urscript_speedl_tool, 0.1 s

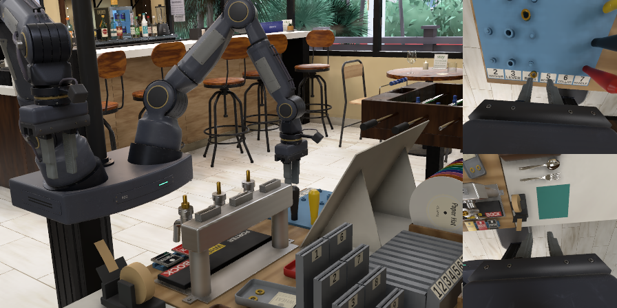R -318 267 966, 0 100 0, -64 0 -77, 30. L 160 513 1603, -1 100 0, -64 -1 -77, 28. Base. Camera 579, -1 25 97, 100 4 0

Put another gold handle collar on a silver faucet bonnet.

speedl(in_tool([0.000, 0.000, 0.000, 0.00, 0.00, 0.00]), a=5) # right
rq_move(186) # right
speedl(in_tool([-0.009, -0.034, 0.073, -0.02, -0.01, -0.01]), a=5) # left
rq_move(189) # left
set_base([0.000, 0.000, 0.00])
